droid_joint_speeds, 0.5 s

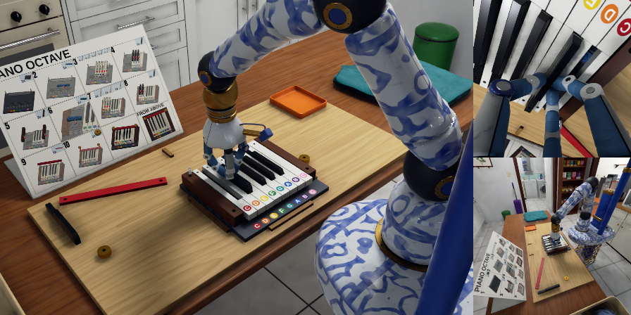R joints -53 27 -36 113 15 47 -82, 446 144 81, 1 -8 -100, -2 100 -8, 7, tips 0 -17 147, 6 5 146, -9 6 146. Torso joints 477. Base. Camera -248 689 765, 62 -51 -59, -64 -76 -2

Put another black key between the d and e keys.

[0.02, 0.03, 0.02, 0.01, 0.02, -0.03, -0.01, 1.00, 0.000, 0.000, 0.000, 0.000, 0.000, 0.000, 0.000, 0.000, 0.000, 0.000, 0.000, 0.000, 0.000]
